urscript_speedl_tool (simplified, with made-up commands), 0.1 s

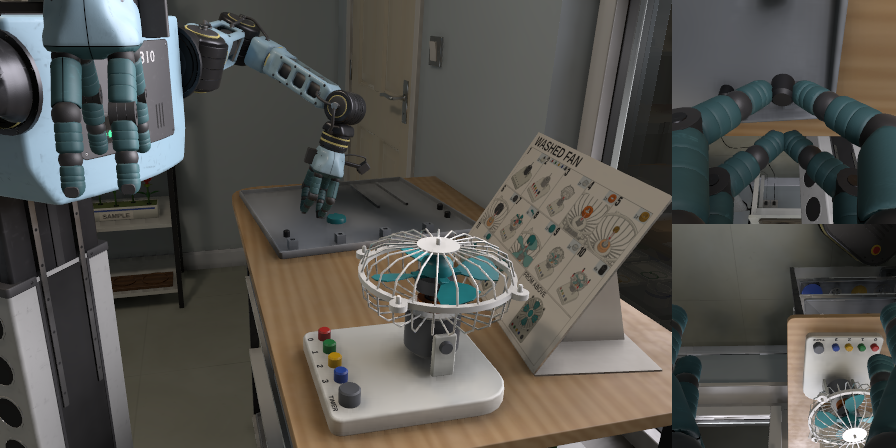R -180 112 459, 0 100 0, -23 0 97, 112, tips 19 -66 131, 19 66 131, -19 66 131, -19 -66 131. L -44 393 1167, -30 95 -6, 22 0 -97, 9, tips 19 12 130, 19 -14 131, -19 -6 131, -19 5 131. Base. Camera 483, 0 34 94, 100 -1 0

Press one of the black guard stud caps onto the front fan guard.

right: speedl(in_tool([-0.003, -0.003, 0.001, 0.00, 0.00, 0.00]), a=5)
right: rq_move(0)
right: set_thumb([0.000, 0.000, 0.000])
right: set_index([0.000, 0.000, 0.000])
right: set_middle([0.000, 0.000, 0.000])
right: set_ring([0.000, 0.000, 0.000])
left: speedl(in_tool([0.015, 0.219, -0.132, 0.13, -0.04, 0.35]), a=5)
left: rq_move(255)
left: set_thumb([0.000, 0.000, 0.000])
left: set_index([0.000, 0.000, 0.000])
left: set_middle([0.000, 0.000, 0.000])
left: set_ring([0.000, 0.000, 0.000])
set_base([0.000, 0.000, 0.00])
